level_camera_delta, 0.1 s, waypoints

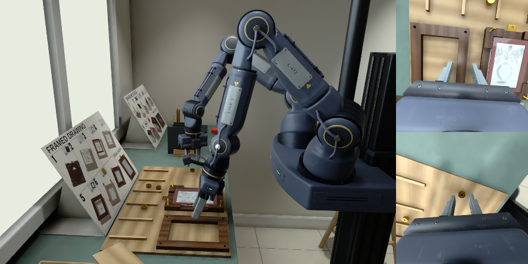R -13 498 1182, 0 100 0, 93 0 37, 32. L 6 498 820, -34 94 2, 4 0 100, 46. Base. Camera 549, 1 30 96, 100 -2 0

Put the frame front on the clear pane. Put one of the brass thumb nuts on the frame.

R500510499499501500500 L499510500 B500500500
